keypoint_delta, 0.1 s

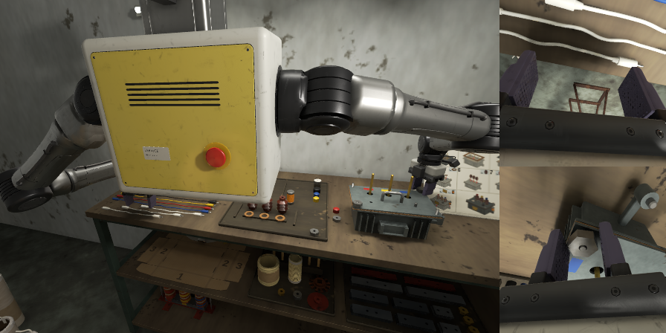R 611 449 811, 0 100 0, 30 0 -96, 37. L -463 513 886, 0 100 0, 98 0 -22, 94. Base. Camera 573, -1 38 92, 100 4 0

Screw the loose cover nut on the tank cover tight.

R499500499510500466494500538 L500500500 B500500500
